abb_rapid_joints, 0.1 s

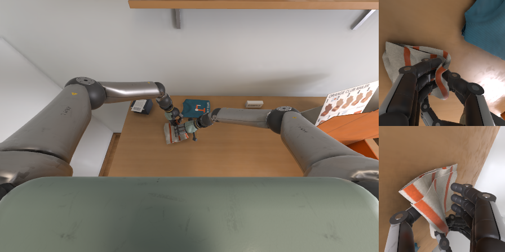R joints 59 21 -107 69 -20 18 29, 502 68 860, -4 75 -66, -29 62 72, 33, tips 0 -26 144, 23 25 146, 0 25 146, -23 25 146. L joints 76 18 -115 66 -46 10 -111, 576 78 877, -2 -27 -96, 30 -92 25, 1, tips 0 8 143, 23 -9 145, 0 -11 146, -23 -6 145. Torso joints 912. Base. Head 0 60. Camera 123 0 1621, 49 0 -87, 0 -100 0
T_ROB_R: MoveAbsJ [58.9,20.7,-106.5,69.1,-20.5,18.3,28.9], vmax, fine, tool0;
T_ROB_R: g_MoveTo 32.9;
T_ROB_R: Set_thumb [0.0,-25.7,144.4];
T_ROB_R: Set_index [23.0,25.1,146.2];
T_ROB_R: Set_middle [0.0,25.0,146.1];
T_ROB_R: Set_ring [-23.0,24.9,146.2];
T_ROB_L: MoveAbsJ [75.9,18.4,-115.4,66.3,-45.9,9.6,-111.2], vmax, fine, tool0;
T_ROB_L: g_MoveTo 1.2;
T_ROB_L: Set_thumb [0.0,8.3,143.0];
T_ROB_L: Set_index [23.0,-8.7,145.1];
T_ROB_L: Set_middle [0.0,-10.6,146.4];
T_ROB_L: Set_ring [-23.0,-5.8,145.1];
Set_torso [911.6];
Set_base [0.0,0.0,0.0];
Set_head [0.1,60.2];

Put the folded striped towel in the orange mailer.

T_ROB_R: MoveAbsJ [57.2,20.5,-105.3,64.6,-19.6,26.6,28.3], vmax, fine, tool0;
T_ROB_R: g_MoveTo 31.2;
T_ROB_R: Set_thumb [0.0,-22.7,144.4];
T_ROB_R: Set_index [23.0,23.1,146.2];
T_ROB_R: Set_middle [0.0,22.9,146.1];
T_ROB_R: Set_ring [-23.0,22.9,146.2];
T_ROB_L: g_MoveTo 0.0;
T_ROB_L: Set_thumb [0.0,3.4,141.4];
T_ROB_L: Set_index [23.0,-7.8,144.6];
T_ROB_L: Set_middle [0.0,-4.5,144.3];
T_ROB_L: Set_ring [-23.0,-4.9,144.8];
Set_base [-0.1,-0.2,0.0];
